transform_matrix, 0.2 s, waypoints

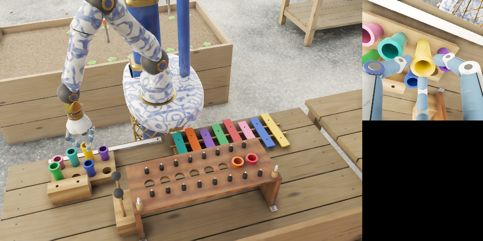R 218 -327 132, 1 0 -100, 17 99 0, 39, tips 0 -28 147, 24 14 147, -23 13 147. Base. Camera 1166 -155 1040, -72 17 -67, 25 97 -3
matrix: -0.986 0.169 0.007 0.218 0.169 0.986 -0.002 -0.327 -0.007 -0.001 -1.000 0.132; gripper: 0.039; thumb: 0.000 -0.028 0.147; index: 0.024 0.014 0.147; middle: -0.023 0.013 0.147
base: 0.000 0.000 0.000

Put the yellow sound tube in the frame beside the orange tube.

matrix: -0.986 0.169 0.007 0.218 0.169 0.986 -0.002 -0.327 -0.007 -0.001 -1.000 0.138; gripper: 0.021; thumb: 0.000 -0.013 0.141; index: 0.008 0.005 0.139; middle: -0.007 0.004 0.138
